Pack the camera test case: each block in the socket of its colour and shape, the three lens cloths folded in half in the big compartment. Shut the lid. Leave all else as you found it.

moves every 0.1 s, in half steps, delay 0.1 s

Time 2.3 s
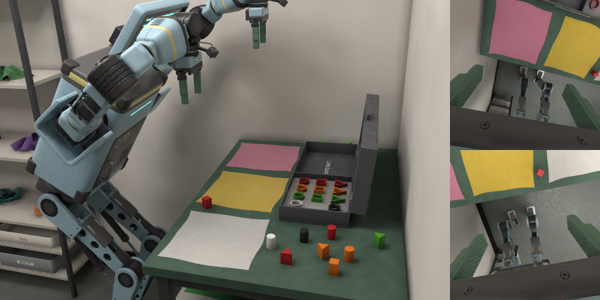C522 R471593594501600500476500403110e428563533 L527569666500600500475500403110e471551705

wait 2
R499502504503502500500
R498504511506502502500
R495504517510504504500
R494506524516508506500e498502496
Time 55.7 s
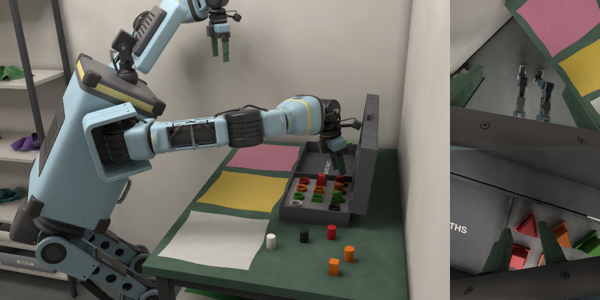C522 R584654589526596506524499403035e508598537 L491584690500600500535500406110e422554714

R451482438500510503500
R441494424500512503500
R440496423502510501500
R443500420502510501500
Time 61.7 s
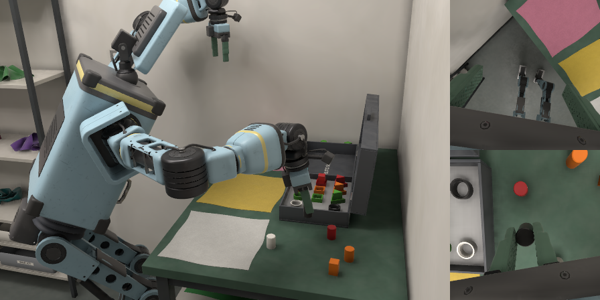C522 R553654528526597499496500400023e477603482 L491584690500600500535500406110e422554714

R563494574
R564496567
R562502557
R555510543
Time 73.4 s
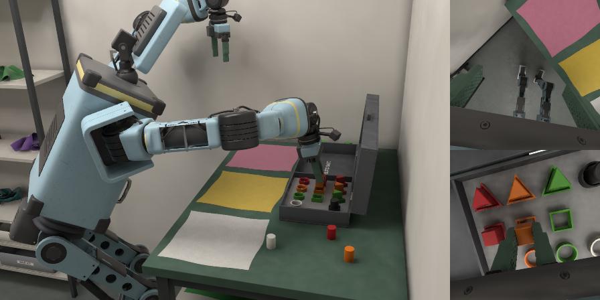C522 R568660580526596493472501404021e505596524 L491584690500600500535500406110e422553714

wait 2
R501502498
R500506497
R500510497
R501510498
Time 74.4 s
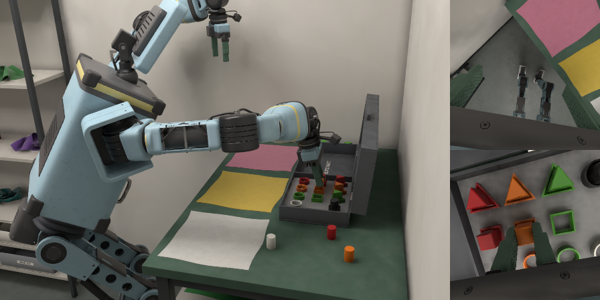C522 R568663580526596493472501404021e506598524 L491584690500600500535500406110e422553714

R500510500
R500508500
R500504500
hold
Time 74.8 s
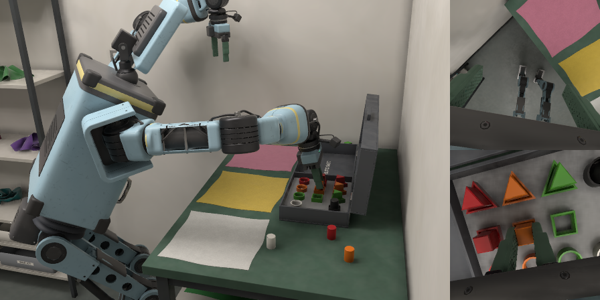C522 R568665580526596493472501404021e506599524 L491584690500600500535500406110e422553714

hold
R500502500500500500511
hold
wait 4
R500492500
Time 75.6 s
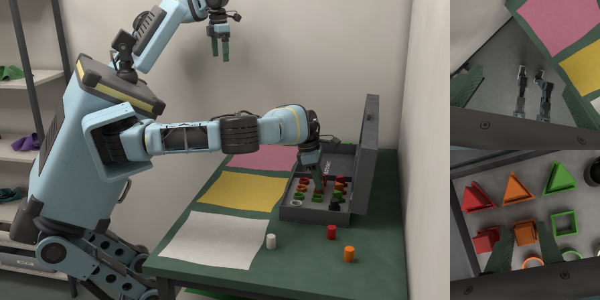C522 R568665580526596493472501404032e506599524 L491584690500600500535500406110e422553714

R500484500
R500470500
R500458497
R499450492
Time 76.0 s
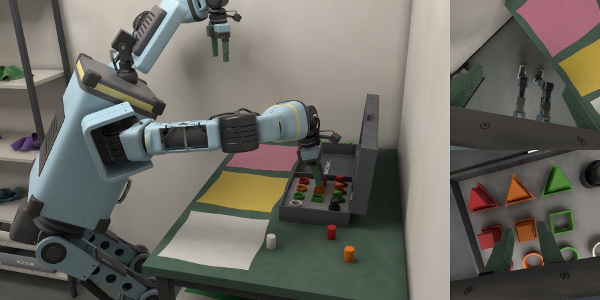C522 R568659579526596493472501404032e505597523 L491584690500600500535500406110e422553714

R497450479499498502500e489476482
R494464449499496502500e482480460
R491482423500496500500e473492437
R490496409502494501500
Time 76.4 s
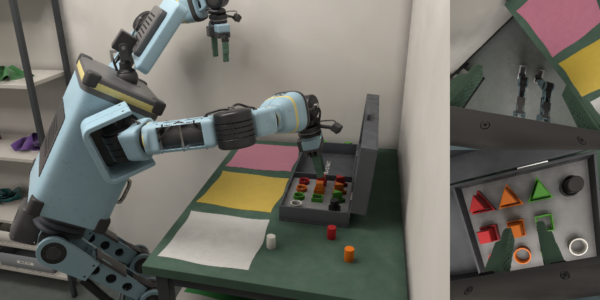C522 R567651572526596493474500403032e503593519 L491584690500600500535500406110e422554714

R490502406500494503503
R493500406500494500500
R495504405500494500507
R502508403499494502500e466512448
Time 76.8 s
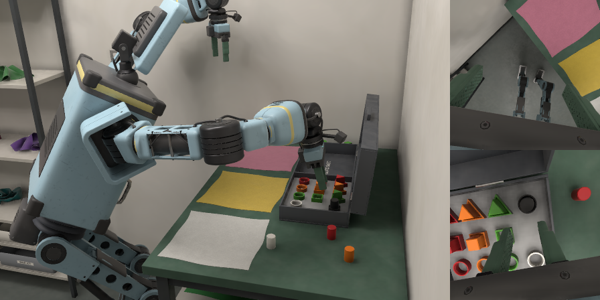C522 R566651551526596495479501402040e495596503 L491584690500600500535500406110e422554714

R505512406499494502505e469512457
R507516413500496500500e468510461
R507522426500496500500
R505528449
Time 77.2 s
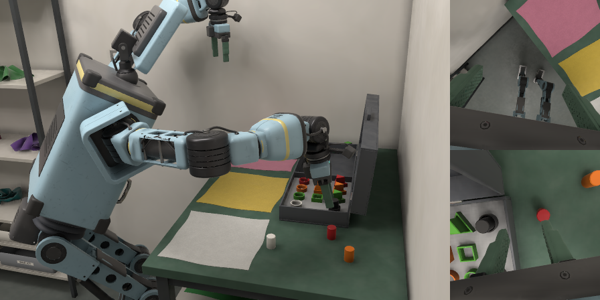C522 R567655531525597496483500402045e488598492 L491584690500600500535500406110e422553714

R504534471
R502530489
R501520496
R500510500
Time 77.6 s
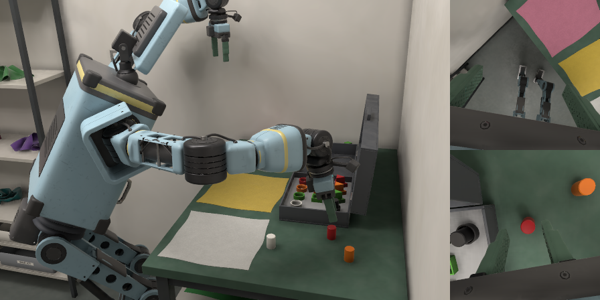C522 R567661525525597496484500401045e486602490 L491584690500600500535500406110e422554714

hold
hold
hold
R500506500
R501516498
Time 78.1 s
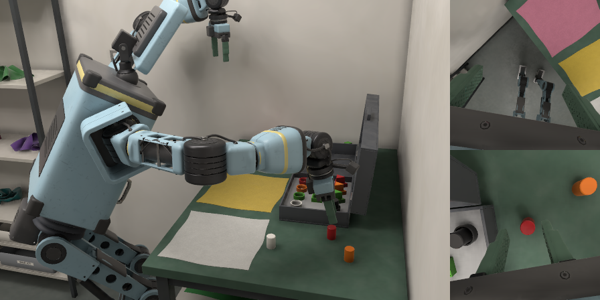C522 R567662526525597496483500401045e486602490 L491584690500600500535500406110e422554714

R501526498
R501532498
R501532498
R501528498
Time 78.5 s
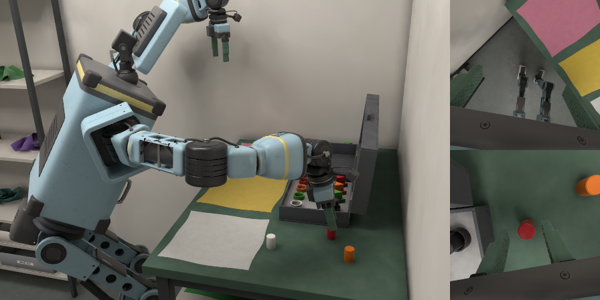C522 R568668525525597496483500401045e486603490 L491584690500600500535500406110e422554714

R500524500
R500518500
hold
hold
